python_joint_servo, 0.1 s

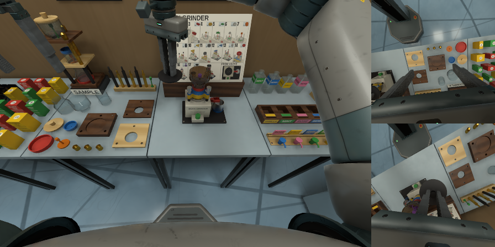R joints 109 8 -89 81 -72 96 -70, 595 54 268, 0 0 -100, 58 82 0, 20. L joints 130 64 -99 107 -64 111 -133, 478 408 351, 0 0 -100, 0 100 0, 128. Torso joints 677. Base. Camera 130 2 545, 61 -1 -79, -1 -100 0
right.servo_j([1.909, 0.131, -1.560, 1.422, -1.249, 1.673, -1.217])
right.gripper.move(0.020)
left.servo_j([2.276, 1.113, -1.723, 1.866, -1.122, 1.934, -2.328])
left.gripper.move(0.128)
torso.move(0.677)
base.move(0.000, 0.000, 0.000)

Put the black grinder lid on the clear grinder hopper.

right.servo_j([1.912, 0.240, -1.566, 1.410, -1.259, 1.709, -1.333])
right.gripper.move(0.015)
left.servo_j([2.276, 1.114, -1.723, 1.866, -1.122, 1.934, -2.329])
